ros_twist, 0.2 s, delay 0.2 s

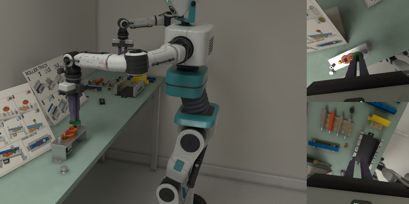R 514 -310 184, 0 0 -100, -98 -22 0, 20. L 433 479 129, 0 0 -100, -25 -97 0, 9. Base. Camera -265 1754 719, 25 -91 -33, -96 -28 4

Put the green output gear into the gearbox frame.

right_twist: {linear: {x: 0.000, y: 0.000, z: 0.000}, angular: {x: 0.00, y: 0.00, z: 0.00}}
right_gripper: {position: 0.020}
left_twist: {linear: {x: 0.000, y: 0.000, z: -0.020}, angular: {x: 0.00, y: 0.00, z: 0.00}}
left_gripper: {position: 0.000}
cmd_vel: {linear: {x: 0.000, y: 0.000}, angular: {z: 0.00}}
